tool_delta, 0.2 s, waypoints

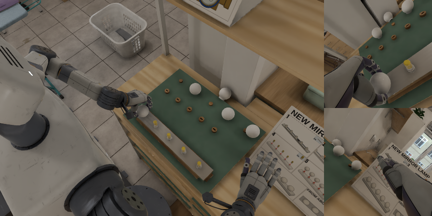R 204 887 232, 27 88 38, 51 -47 72, 30, tips 55 104 75, 27 143 97, 4 153 102, -17 145 97, -40 123 85. L -195 943 566, 1 100 0, -76 0 -65, 47, tips 13 -13 125, 24 -76 126, 6 -76 126, -10 -40 66, -22 -39 60. Base. Camera 1022, -10 85 52, 99 12 0

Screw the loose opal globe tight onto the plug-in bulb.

R500500501500499501500t500500500i500499501m500500500r500500500l500500500 L501499500500499497486t503490499i499499500m500498499r500499498l501499498 B500501500
